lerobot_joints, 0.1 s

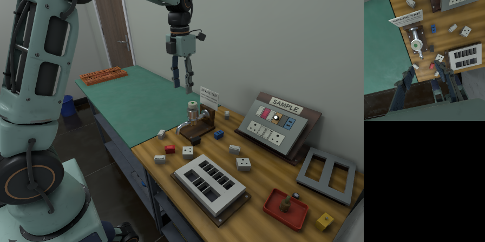R joints -5 24 17 81 -7 75 21, 530 154 272, 1 0 -100, 2 -100 0, 65. Torso joints 335. Base. Camera 130 -399 560, 48 68 -55, 80 -60 -4
{"j1.pos": -5.1, "j2.pos": 24.1, "j3.pos": 17.0, "j4.pos": 81.2, "j5.pos": -7.3, "j6.pos": 75.5, "j7.pos": 21.5, "grip.pos": 47, "t1.pos": 335.0, "forward.pos": 0.0, "left.pos": 0.0, "turn_left.pos": 0.0}

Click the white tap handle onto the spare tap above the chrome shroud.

{"done": true}
